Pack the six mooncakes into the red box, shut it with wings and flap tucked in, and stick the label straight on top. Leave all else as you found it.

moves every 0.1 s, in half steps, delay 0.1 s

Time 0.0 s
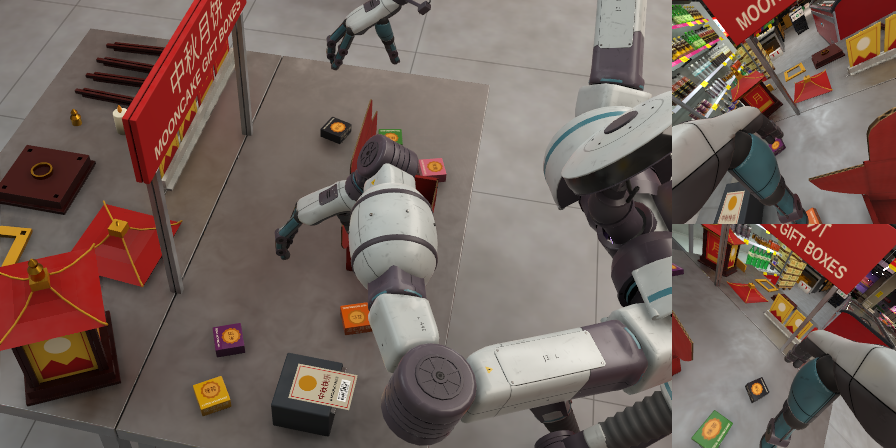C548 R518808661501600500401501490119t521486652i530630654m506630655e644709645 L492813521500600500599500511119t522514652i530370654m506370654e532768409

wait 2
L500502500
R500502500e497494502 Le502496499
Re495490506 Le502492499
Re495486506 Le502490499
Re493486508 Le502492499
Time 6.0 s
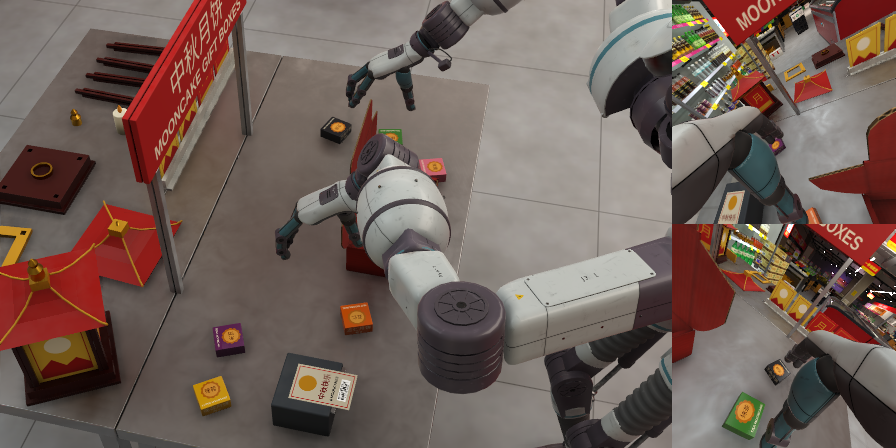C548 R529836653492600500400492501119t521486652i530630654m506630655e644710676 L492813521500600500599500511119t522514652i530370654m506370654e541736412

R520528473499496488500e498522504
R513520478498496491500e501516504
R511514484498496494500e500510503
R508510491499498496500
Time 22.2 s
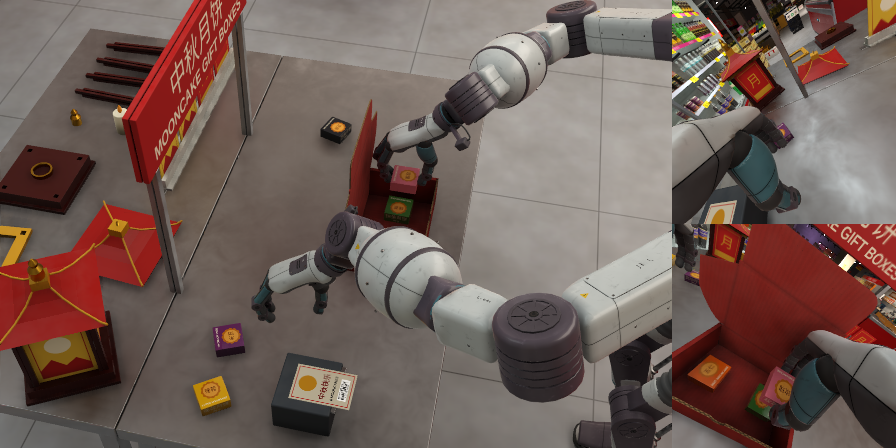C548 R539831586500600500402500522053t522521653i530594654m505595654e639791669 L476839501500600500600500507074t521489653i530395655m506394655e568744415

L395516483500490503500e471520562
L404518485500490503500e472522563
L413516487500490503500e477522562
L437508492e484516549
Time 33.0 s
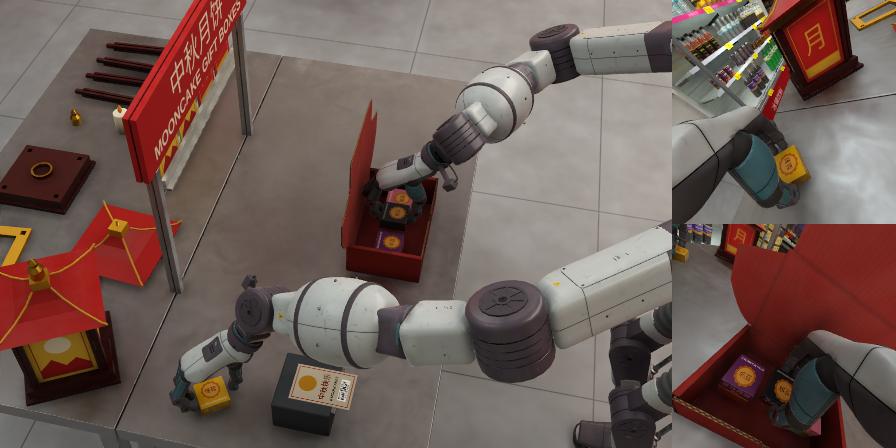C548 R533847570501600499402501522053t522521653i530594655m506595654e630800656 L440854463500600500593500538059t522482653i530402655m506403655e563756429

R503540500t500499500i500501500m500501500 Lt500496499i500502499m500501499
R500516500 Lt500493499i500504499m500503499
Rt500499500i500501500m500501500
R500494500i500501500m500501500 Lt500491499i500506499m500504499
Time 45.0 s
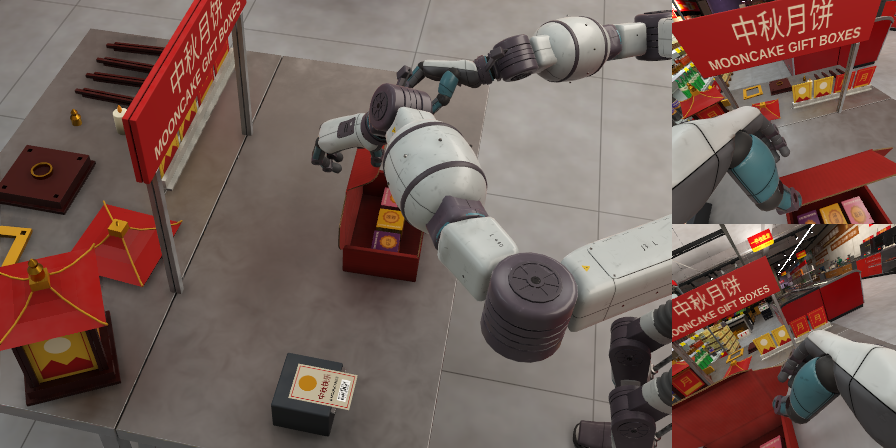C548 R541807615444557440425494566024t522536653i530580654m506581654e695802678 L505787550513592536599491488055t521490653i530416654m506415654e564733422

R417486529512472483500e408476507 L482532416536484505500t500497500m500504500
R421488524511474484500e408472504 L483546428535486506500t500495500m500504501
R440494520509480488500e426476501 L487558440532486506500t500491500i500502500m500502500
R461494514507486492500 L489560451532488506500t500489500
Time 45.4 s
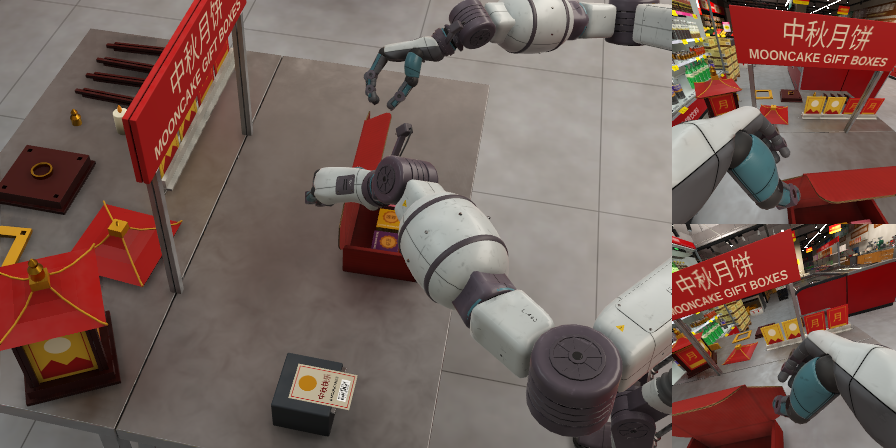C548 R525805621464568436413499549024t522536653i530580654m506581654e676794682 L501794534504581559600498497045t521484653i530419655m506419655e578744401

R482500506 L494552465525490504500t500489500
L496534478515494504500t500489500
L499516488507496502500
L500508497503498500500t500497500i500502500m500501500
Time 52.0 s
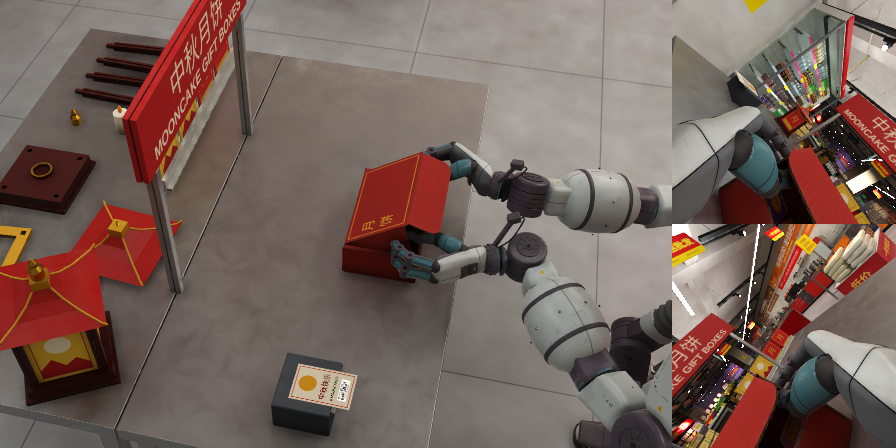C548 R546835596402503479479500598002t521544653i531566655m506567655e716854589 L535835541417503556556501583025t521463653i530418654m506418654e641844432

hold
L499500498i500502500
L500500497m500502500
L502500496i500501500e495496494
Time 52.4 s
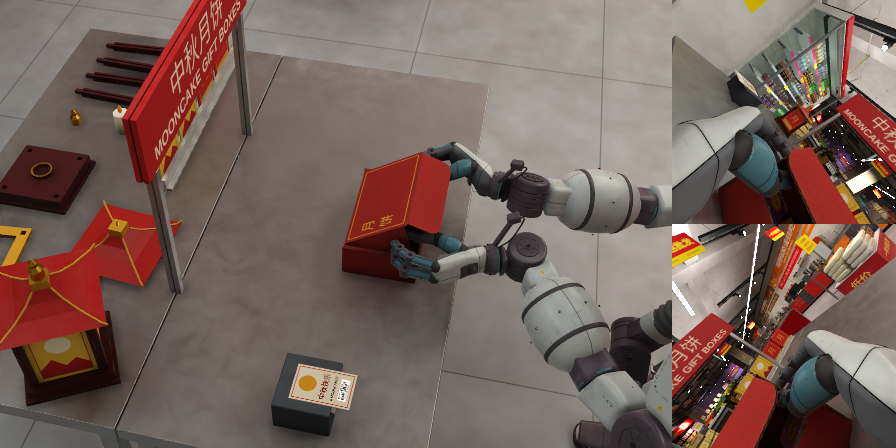C548 R546835596402503479479500598002t522544653i530566655m506567655e716854589 L535835541417503556556501583023t521463654i530420655m506420655e640844432

L510500493
L525496484
L538488471497500500500t500502500i500498500m500498500
L542474456493504498500t500505500i500495500m500494500e519476438
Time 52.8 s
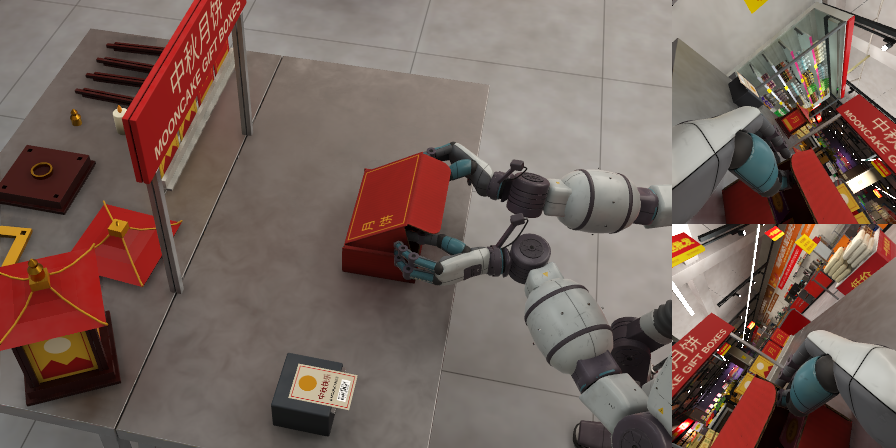C548 R546835596402503479479500598002t522544653i530566655m506567654e716854589 L538835539417504556556501583022t521463654i530421655m506421655e642843430

L533460448485510494500t500509500i500491500m500491500e503458418
L515446446478514491500t500510500i500490500m500490500e485446409
L498436461473516490500t500511500i500489500m500489500e464442422
L486430488472518489500t500511500i500489500m500489500e446448448
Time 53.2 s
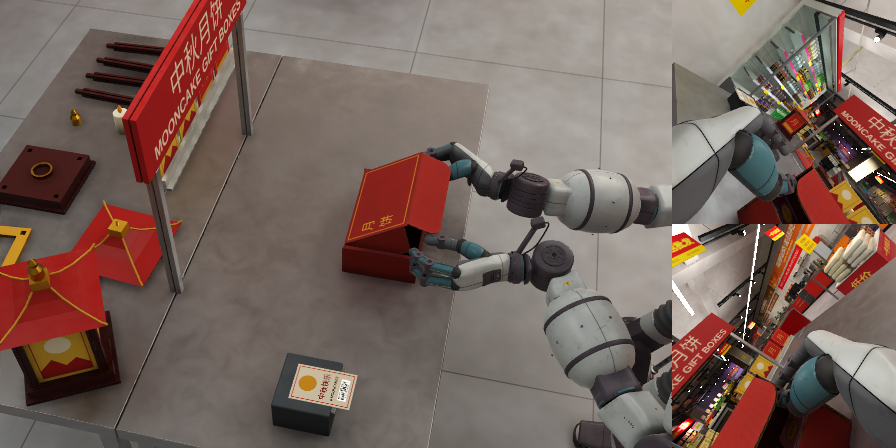C548 R546835596402503479479500598002t522544653i530566655m506567654e716854589 L545827529421513560561507579039t521471654i530412655m506412655e643836414

L481430514472518489500t500510500i500491500m500491500e433458477
L482442536469518488500e428470501
Re498500511 L487458550469518488500e427480519
L494474562469518488500e428490537
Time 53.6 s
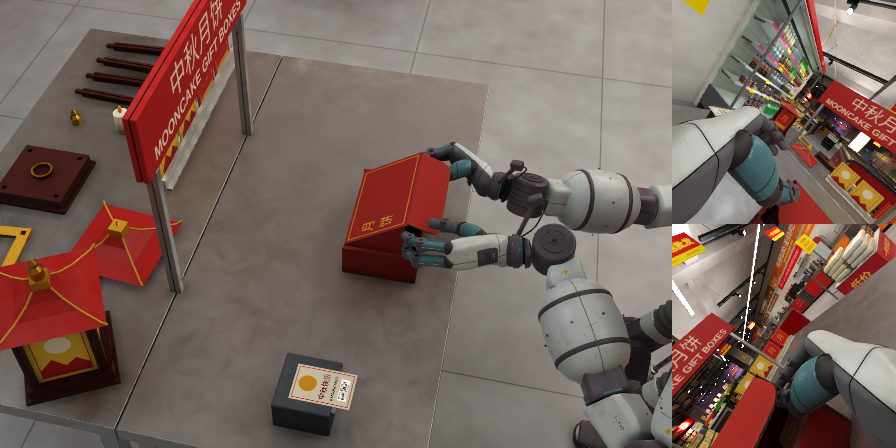C548 R546835596402503479479500598002t522544653i530566655m506567654e715854589 L542814531431533564571517568062t521483654i530401655m506400655e630827408

R499502498500498500500 L498486571470520490500e430496550
L500490577472520489500e431496559
Rt501504499i499496499m500499500 L502496573470518487500e433494560
Rt500501500i500499500 L501494564470518487500e435486556
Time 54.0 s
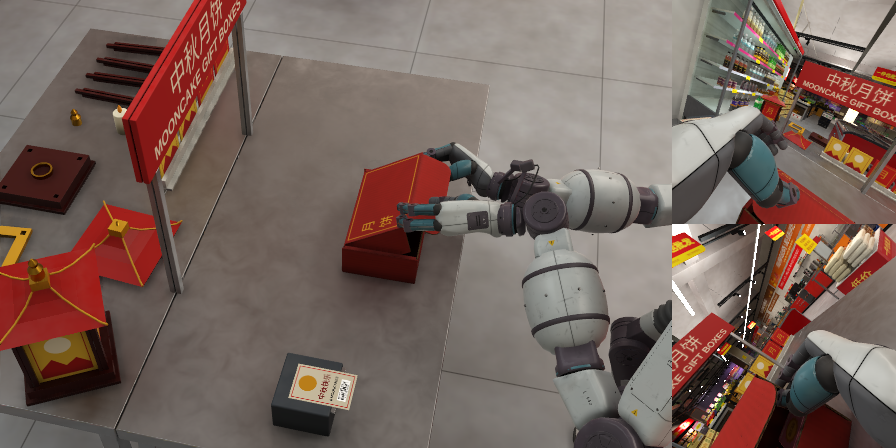C548 R546836596402503479479500598002t522544653i530566655m506567654e716854590 L542811545443552564581524553064t521484654i530400655m506400655e615826418

R500502500t500499500i500501500m500501500 L500498550470518487500e439480543
L498498534469520488500e444474529
R501502502t500499500i500501500m500501500 L501500524469520488500e447470519
R504500502t500499500i500501500m500502500 L499500518470518487500e449466518
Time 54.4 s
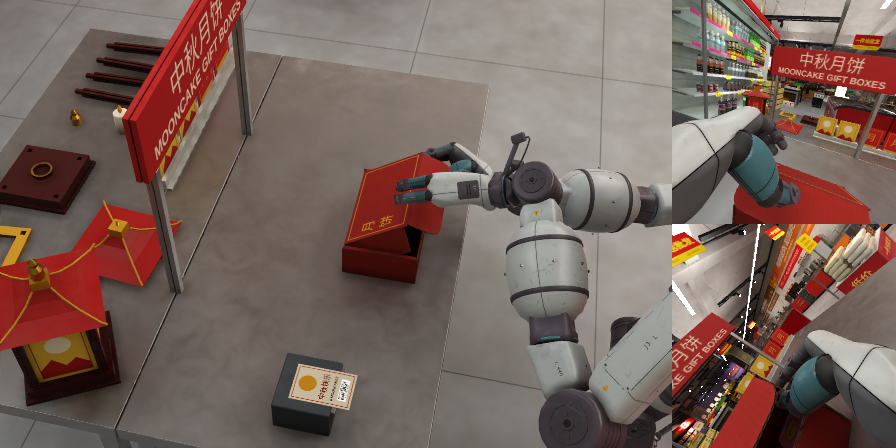C548 R546836596402503479479500598005t522543653i530568656m506568655e716853590 L543811556456570556589527536064t521484654i530400655m506400655e602822428

R512498503t500496500i500504500m500505500 L498498517470518487500e450464520
R534494505t500492500i500510500m500509500 L498500517470518487500e452464523
R553490511500498497500t500499500i500504500m500502500 L499502518470518487500e454466525
R562480523505492494500t500498500i500505500m500503500 L499500518470518490500t500500499e454466529
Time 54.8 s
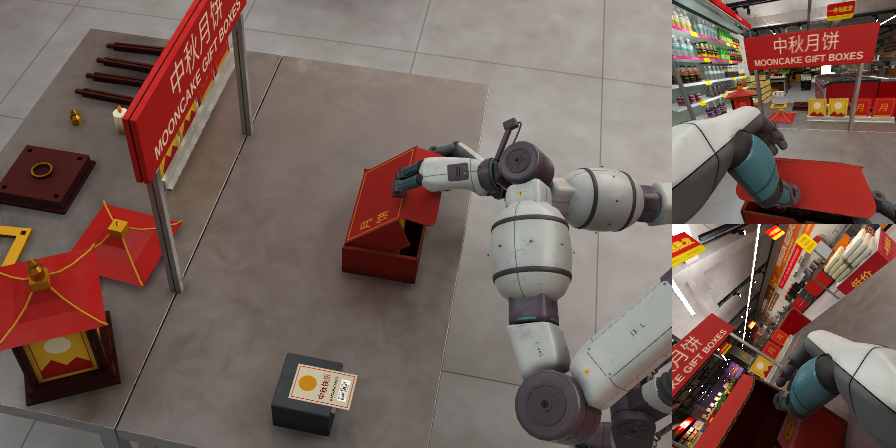C548 R550835596402503478478500598014t522538654i530572655m506573655e719853591 L543812559470585544595524518064t521484654i530400655m506400655e591815433

R556474538510484487500t500498500i500504499m500503500 L499500518470518490500
R538470551511478482500t499498500i500504499e538450651 L497502520470518487500
R513470555514474479500t499500500e513444658 L497504522470518487500
R484474549516472478500t500502500e480440657 L497504520469520488500
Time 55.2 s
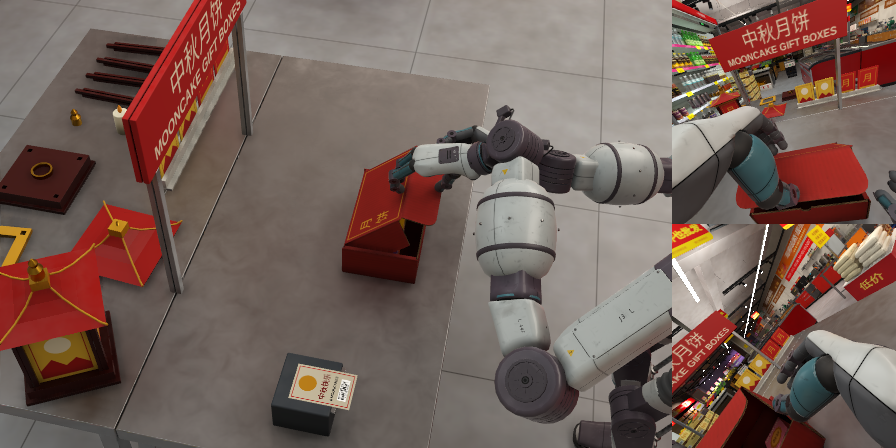C548 R561831603406513470469497595021t522536654i530578655m506577655e730845613 L543813563483595528598518500063t521484653i530400655m506400655e582808440

R461476542516472478500e450438654 L498504517470518487500
R448478537515472476500e432434643 L498502517474516489500
R444484535516472475500e424428632 L499504516478514491500
R441482534516474475500e415410633 L498500511484510495500
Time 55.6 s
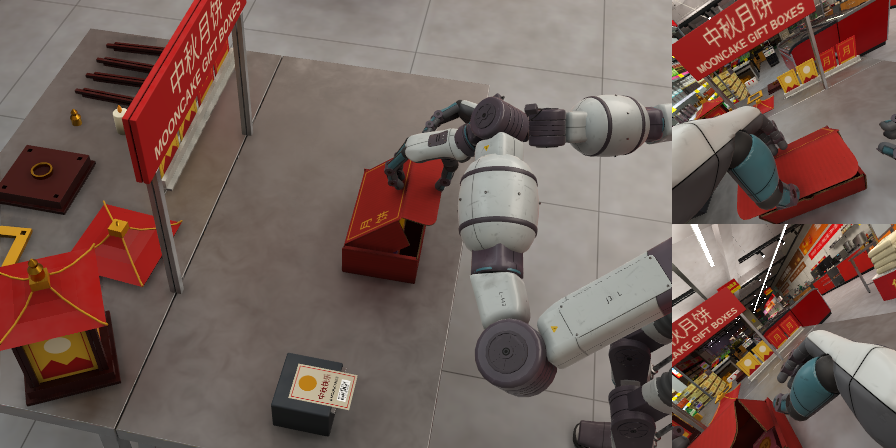C548 R555827612417532454450493586020t522538654i530578655m506578655e722833644 L543814566494599508598508484064t521484653i530400655m506400655e574801448

R438484531515474476500 L498502504489504496500
R436488525515474476500e405396613
R435496516516474475500e407422577 L500500500
R434502505518472477500e407452542
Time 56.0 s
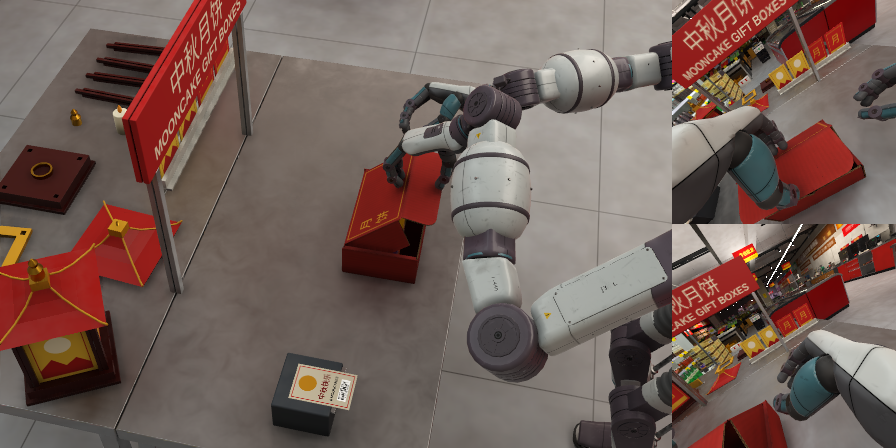C548 R543824618434550444433494574020t522538654i530578655m506578655e703813670 L543814567497600500598503479064t521484653i530400655m506400655e572798452

R432504496516472478500e406474518
R432508489514472479500e403478510
R431510484512470483500
R430512487508468491500
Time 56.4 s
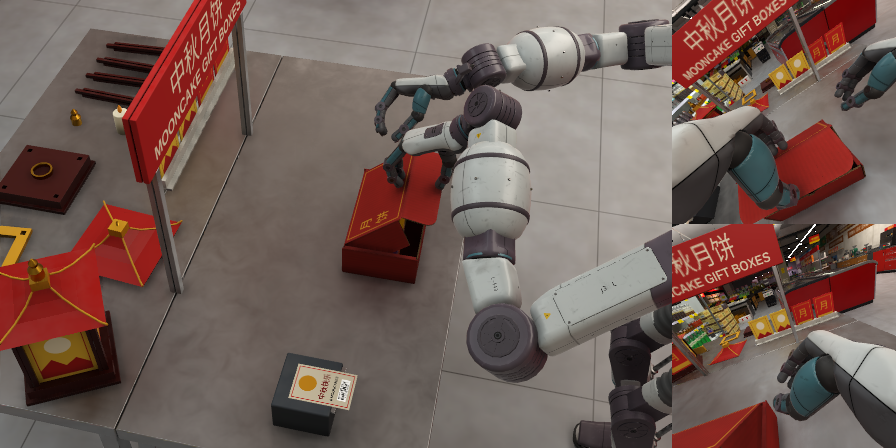C548 R530826617455566440419498558020t522538654i530579655m506578655e683806675 L543814567497600500598503480064t521484653i530400655m506400655e572798453

R430514487505466496500
R432514486504464502500
R434514485501464504500
R438518481501464504500
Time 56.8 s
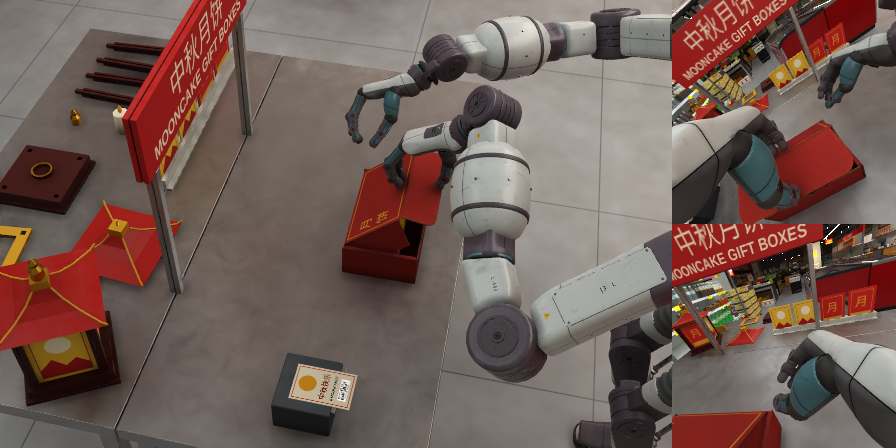C548 R516829614473570434407498536020t522538654i530579655m506578655e665799676 L543814567497600500598503480064t521484653i530400655m506400655e571798453

R447522469502462506500
R461526457502462506500
R470528450501464504500
R477528445501464504500
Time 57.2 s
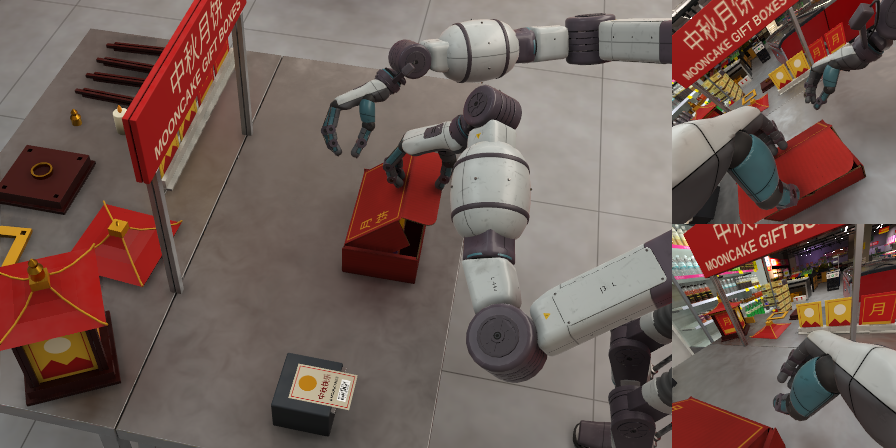C548 R506833608490570429401494509020t522538654i530579655m506578655e649800669 L543814567497600500598503480064t521484653i530400655m506400655e572799453

R479528441502462506500
R479528441502462506500
R480530443501464504500
R483532443501464504500
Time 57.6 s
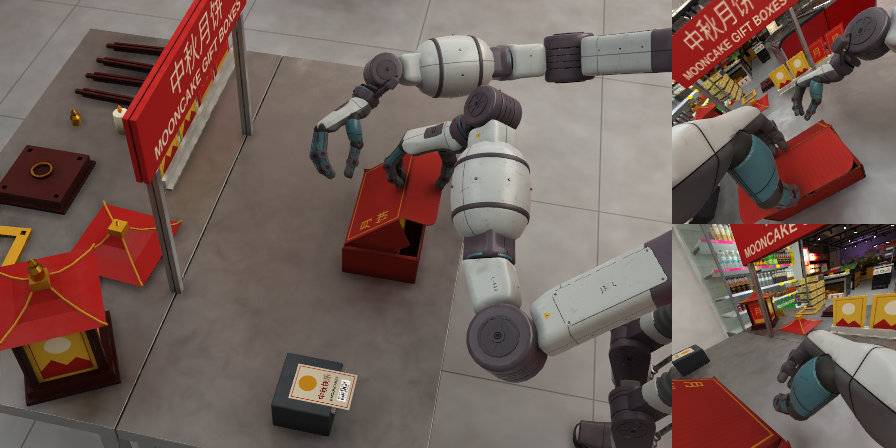C548 R502839596507570429402491482020t522538654i530579655m506578655e635805657 L543814567497600500598503480064t521484653i530400655m506400655e572798453

R490536443501466504500
R498536444502472503500
R504534452502480503500
R504526465501488502500
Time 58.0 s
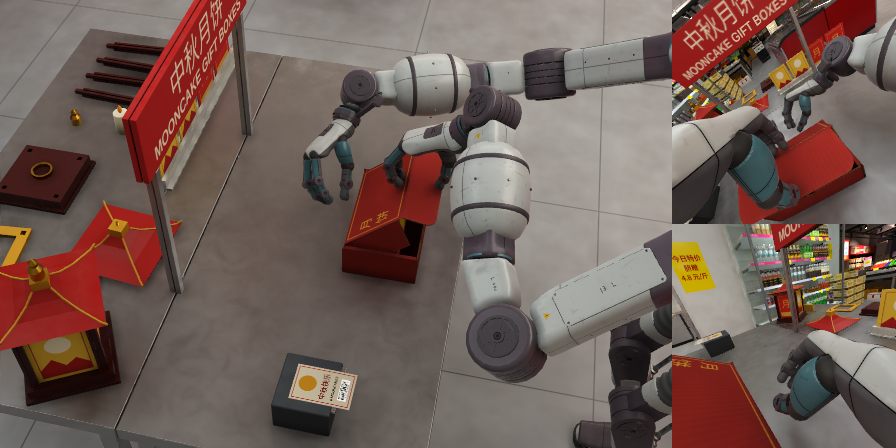C548 R500846584521571433410488459020t522538654i530579655m506578655e622806644 L543814567497600500598503480064t521484653i530400655m506400655e572798453

R504516479
R501508492
hold
R500500500
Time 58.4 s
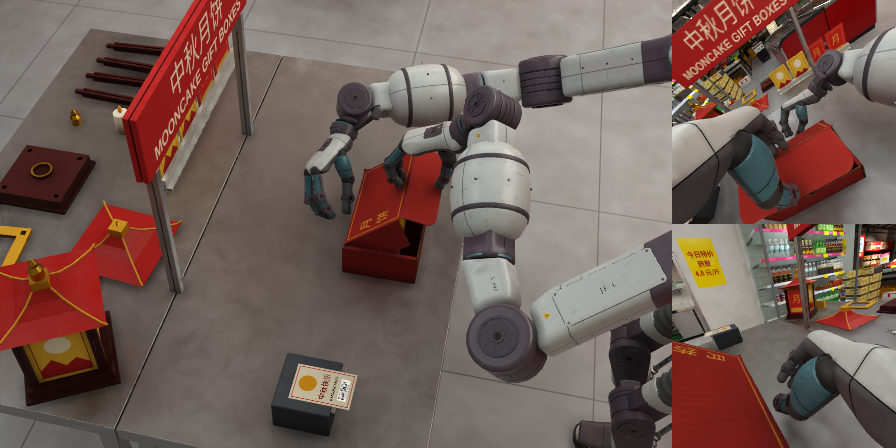C548 R501850579524572435412487454020t522538654i530579655m506578655e620808640 L543814567497600500598503480064t521484653i530400655m506400655e572798453

hold
R502500499 L497500500
R505500496 L490502500
R509500496e507498510 L483504500502500503500
R511500494 L481510502503500510500
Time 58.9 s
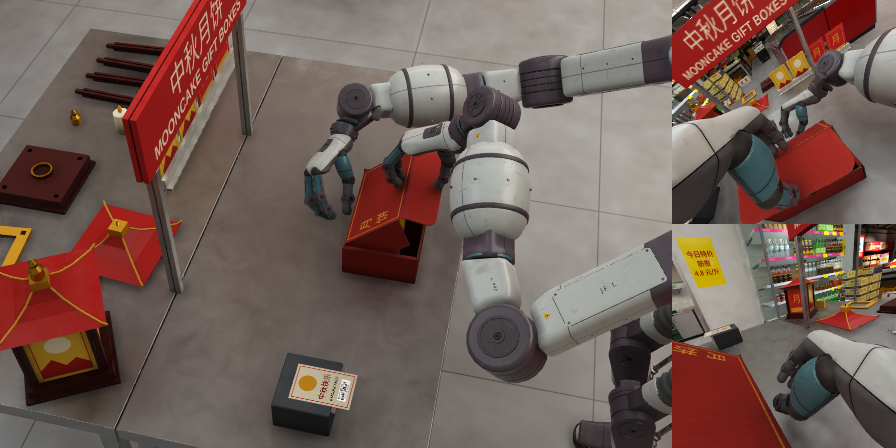C548 R501850578524572435412487454020t522538654i530579655m506578655e621808641 L542814567497600500598503480064t521484653i530400655m506400655e572798452

R509500496501498502500 L486514501503500518500
R506502495 L494518499505500524500t500500501
R502500499500500500500 L499518498506500525500t500499501
L497520500506500521500
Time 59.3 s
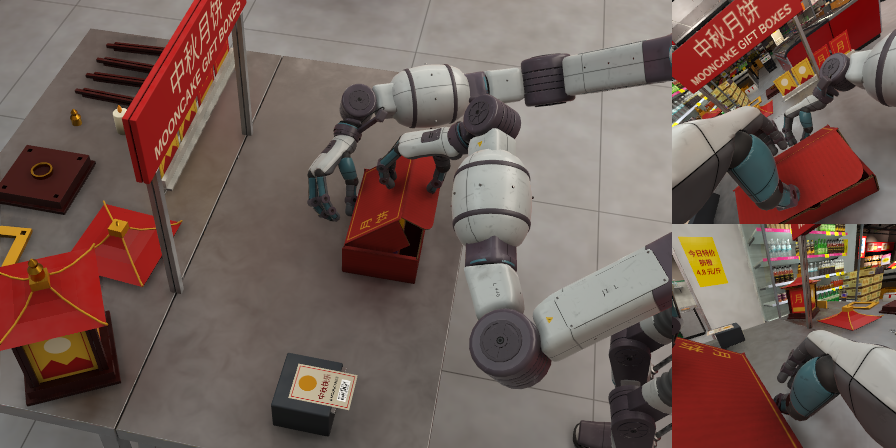C548 R503850578524572435413487453020t521538653i530579655m506578655e622808642 L539817567486599503597515480065t521485653i530400655m506400655e573800450

L494520502502500513500
L490522503e504502492
L487524502500502500500t500498500e501500494
L487524502500500497500e502502496
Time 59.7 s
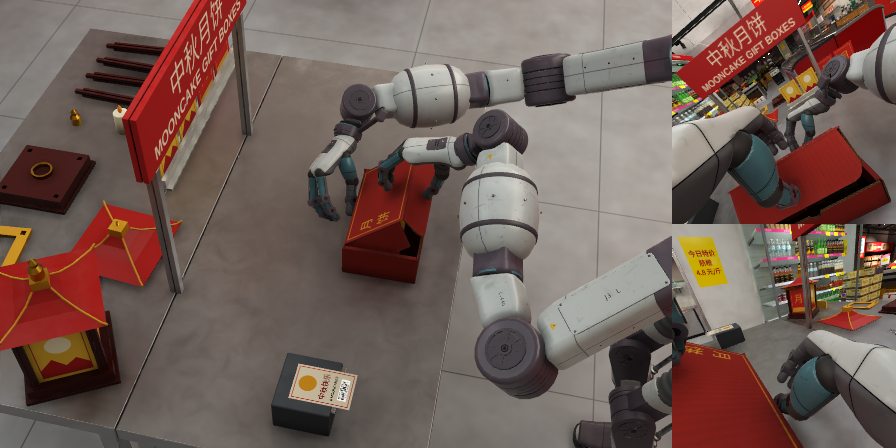C548 R503850578524572435413487453020t521538653i530579655m506578655e622808642 L538820568476597505595525480065t521485654i530400655m506400655e575802447

L490526503499500496500
Rt500499500 L490526503
L493530500500500497500t500497499
L496528501499500496500
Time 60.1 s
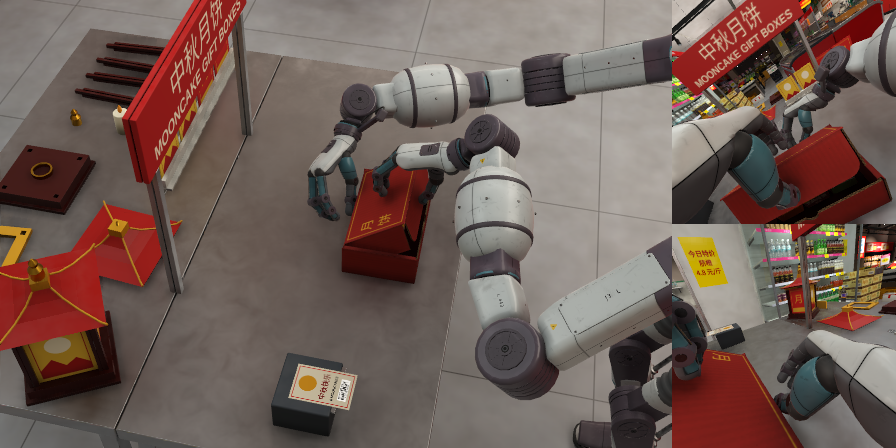C548 R503850578524572435413487453019t521539653i530579655m506578655e622808642 L535825568478598504595522480065t521486654i530400655m506400655e576802447

L497524500499500496500
Rt500498500 L500522500498500494500t500495500
L504520499498500494500
L506518498498500494500
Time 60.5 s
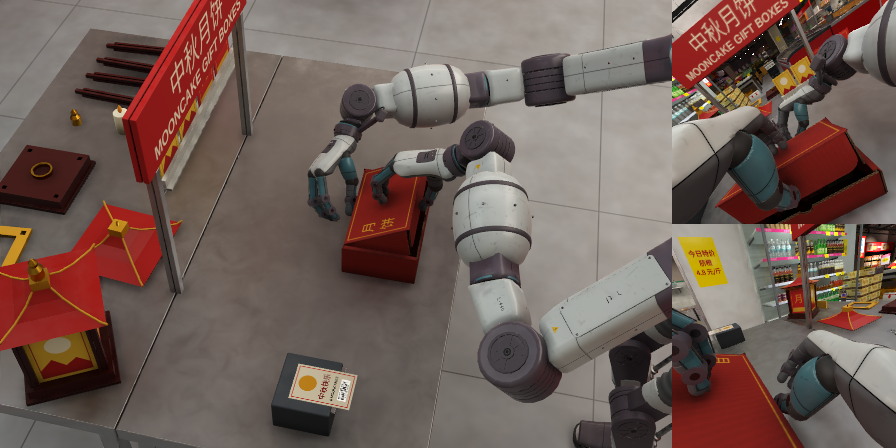C548 R503850577524572435413487453019t521539653i530579655m506578655e622808642 L536830568483598503596518480066t521486653i530400655m506400655e577804447

Rt500498500 L506520498498500491500t501496500i500497500m500498500
L506520498498500487500t501496500
Rt500497501 L504518499496500485500t501497500i500495499m500498500
L503516500498500484500t500501500i500493499m500495500e496496505
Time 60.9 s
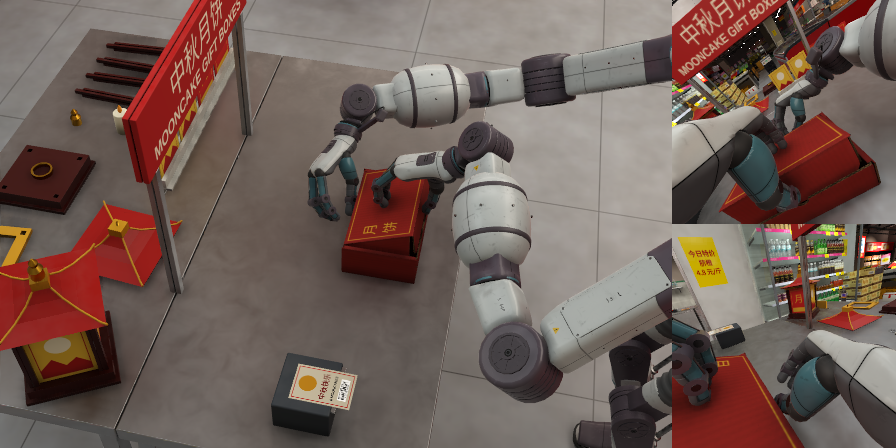C548 R503850577524572435413487453019t521539653i530579655m506578655e622808642 L537832567487599502597513479070t521487653i530398655m506396654e577805447

L502514499498500484500t500499500i500497500m500497501
L502512499498500484500t500503500i500498500m500495501
L500512500496500485500t500502500i500501500
L500514500496500485500t500504500i500499500m500495501
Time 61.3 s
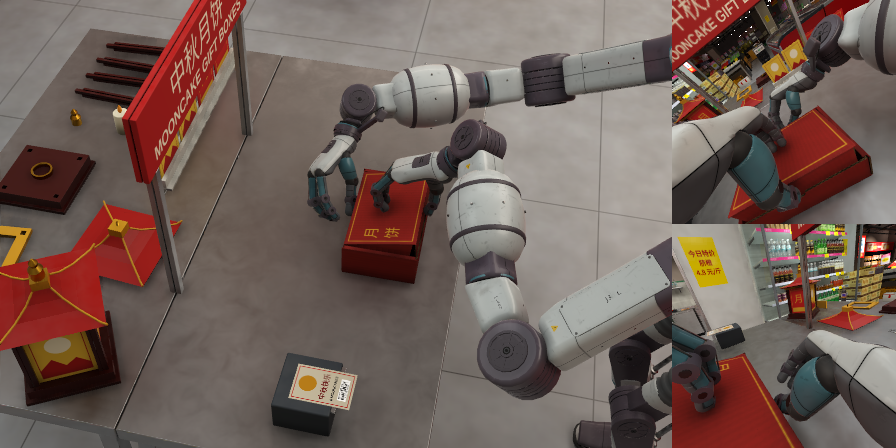C548 R503850577524572435413487453020t521538653i530579655m506578655e622808642 L538834567496600501598504479074t522488653i530393654m506394654e577804448

R498498501502502499500t501502500i500497500m500497500 L498514501496500485500m500496501
R492490506506506498500t501505500i500495500m500494500 L498514501496500485500t500504500i500498500m500495501
R488476514512510499500 L499508498499500488500t500496500i500504500m500502501
R487460530519516496500t500505500i500495500m500494500 L502494493t500492500i500508500m500506500
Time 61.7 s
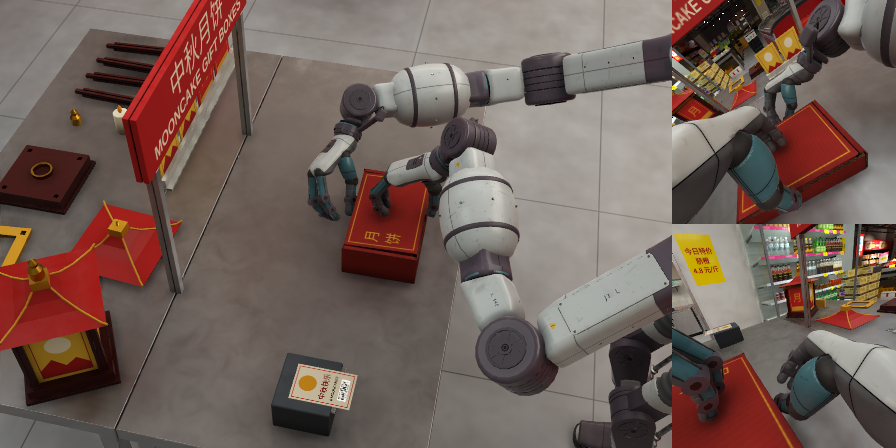C548 R503850578524573436412489455015t521540653i530576655m506575655e622807643 L539836567505600498598494479079t521492653i530392654m506392654e576804450

R492452543525520494500t500504500i500495500m500494500 L506480481500500500500t500488500i500511500m500510500
R499446553528524494500t500504500i500495500m500494500 L506464458503500510500t500488500i500511500m500512500
R509448556531524494500t500504500i500494500m500494500 L500464433504500519500t500490500i500511500m500512500e511482422
R517450557531524494500t500504500i500494500 L493478408505500526500t500491500i500511500m500511500e525482394
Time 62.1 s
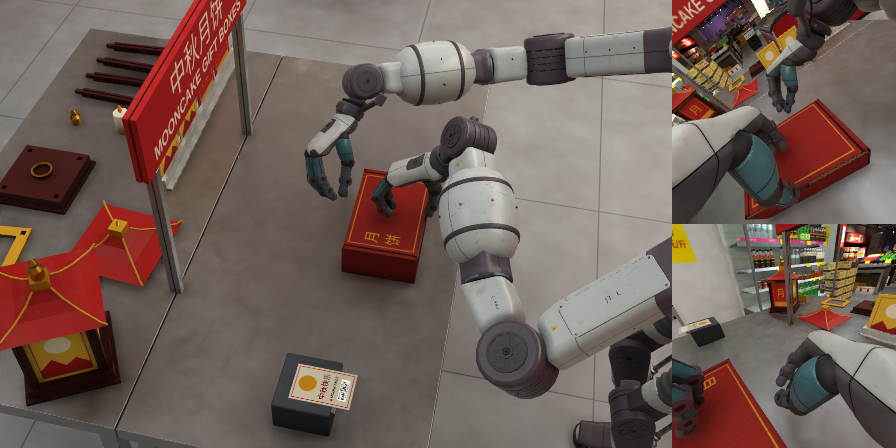C548 R501841587519582446406499466003t522546653i530570655m506568655e624798653 L539833563504600499598495479058t522481653i530403654m506401654e577803446

R523456555530522493500t499504500 L487492395507500530500t500492500i500510500m500511500e543484378
R533466555530522493500t500502499i500498499m500499499 L485500389507500530500t500492500i500504500m500505500e556482371
R542470553530522493500t500506498i499495498m500498498 L483498390506500531500t500498500i500504500m500505500e564476372
R548474554530524493500t501507498i499494498 L485500389506500531500t500497500i500502500e571472375
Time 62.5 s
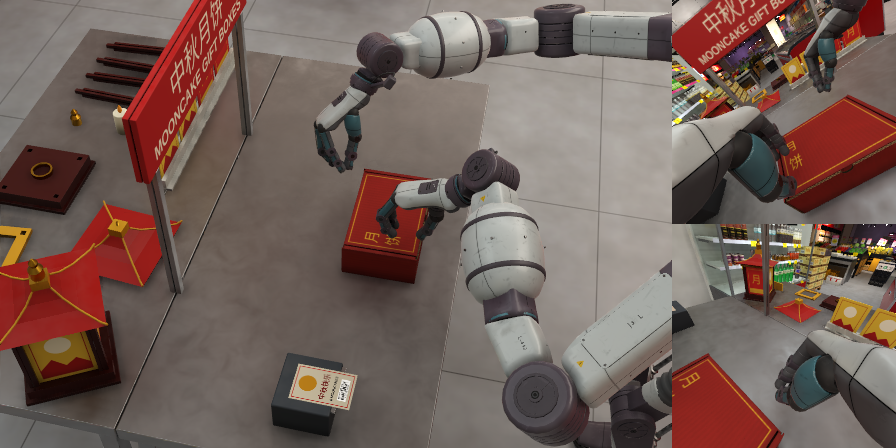C548 R506832600515592463402509484000t521549653i530565655m506564655e630788665 L536829542483599504596517480035t522470653i530415654m506414654e585799421

R552474553530524493500t500505499i500496499m500499500 L486500391507500532500m500502500e577466380
R554478552528522491500t500502499i500497499m500501500 L485502389508500531500t499500500i500499500e581460385
R549476549527522492500 L483500390508500531500t500499500i500500501e584454392
R546482545527520492500 L482506389507500532500e585450404
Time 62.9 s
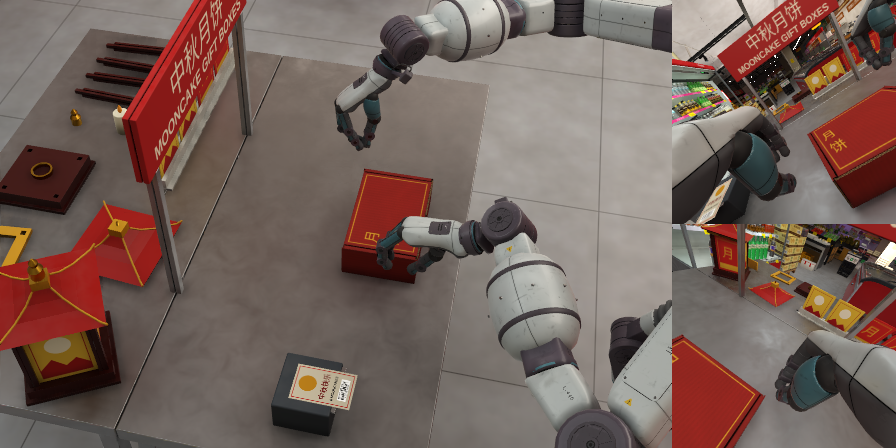C548 R516827612514597480401515504000t521550653i530565655m506563654e637780674 L532828519461592508590540481031t522468653i530417654m506417654e601792396

R537482540524516492500 L480506390507500532500t500499500i500501500
R526488528517512492500 L480512390507500532500
R516496515509508496500 L481516392508500531500
R508500507 L481522392508500531500e560452450
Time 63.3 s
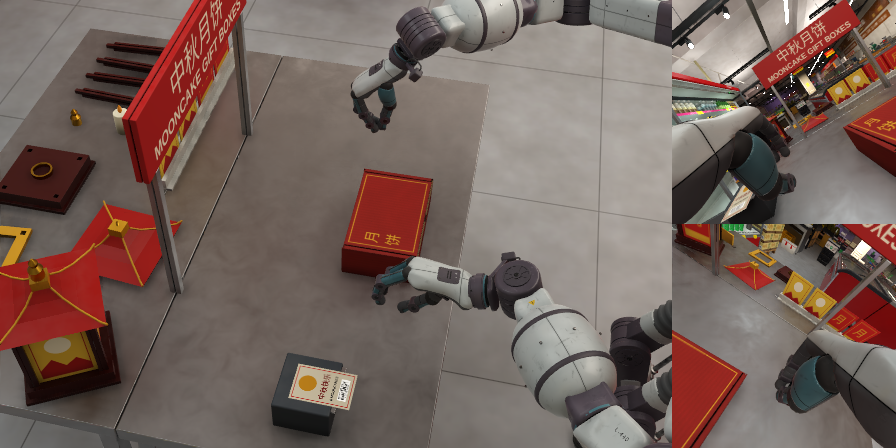C548 R525823621516599494403517519000t521549653i530564655m506563653e640775678 L527829496441580512578561483030t522468653i530417655m506417654e619781377

R501500502 L479522391507500532500e548454461
L479526391507500532500e541466472
L481524394506500531500e532474479
L484524402506500528500
